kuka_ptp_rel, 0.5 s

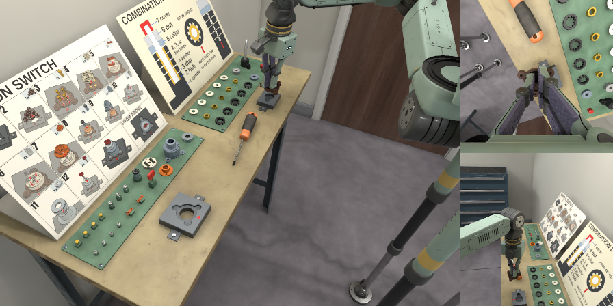R joints 72 110 -77 118 -67 91 -24, 625 -61 935, 0 -1 -100, 96 -29 1, 5. Torso joints 611. Base. Camera 304 697 1457, 36 -61 -71, -84 -53 4

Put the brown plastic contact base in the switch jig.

PTP_REL {A1 -3.76, A2 -0.74, A3 -0.88, A4 1.96, A5 -1.08, A6 -0.99, A7 17.00}
GRIP(0.1)
